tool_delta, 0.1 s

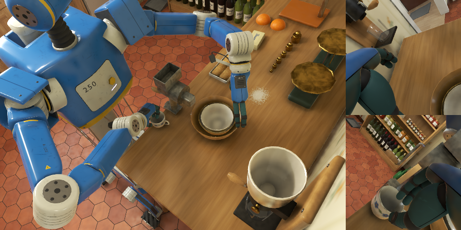R -208 897 569, 7 98 16, 42 -17 89, 25, tips 15 27 124, 21 67 125, 4 67 126. L 113 786 524, 0 100 -2, -3 2 100, 96, tips 15 31 112, 21 -124 112, 4 -124 114. Camera 989, -11 83 54, 99 14 0

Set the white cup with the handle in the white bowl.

R507500516500501501501t500500500i501500500m500500500 L500500500t500500500i500500500m500500500
